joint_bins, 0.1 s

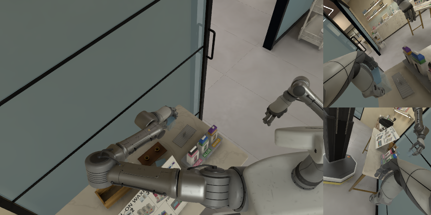R joints 27 37 -23 107 81 -97 -63, 525 -209 211, 1 -3 -100, -36 93 -3, 57, tips 13 14 134, 26 87 136, 7 87 135, -11 43 71. L joints 37 83 -66 117 67 -15 5, 571 335 252, 14 -14 -98, -68 70 -20, 55, tips 12 -13 134, 25 -83 135, 7 -84 135, -11 -47 60. Torso joints 924. Base. Camera -165 361 1438, 57 1 -82, -10 -99 -8

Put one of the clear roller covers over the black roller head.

128 128 128 128 128 128 128 139 128 128 128 128 128 128 128 128 128 128 128 128 119 131 136 141 112 122 143 97 128 128 128 128 128 128 128 128 128 128 128 128 128 128 128 128
